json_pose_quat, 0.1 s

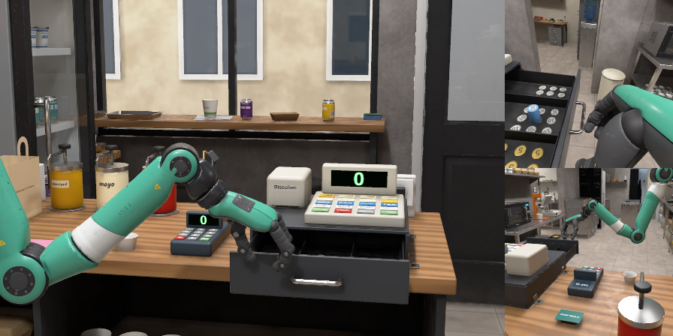R 646 204 90, 10 41 -91, 98 -22 0, 45, tips 21 25 153, 30 91 155, 6 91 154. Camera 899 -1209 519, -19 97 -17, 98 19 0
{"arm": {"position": [0.646, 0.204, 0.090], "rotation": [0.132, -0.763, -0.610, -0.168], "gripper": 0.045, "thumb": [0.021, 0.025, 0.153], "index": [0.030, 0.091, 0.155], "middle": [0.006, 0.091, 0.154]}}

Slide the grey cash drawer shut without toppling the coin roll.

{"arm": {"position": [0.642, 0.216, 0.060], "rotation": [0.138, -0.739, -0.639, -0.163], "index": [0.030, 0.090, 0.155]}}
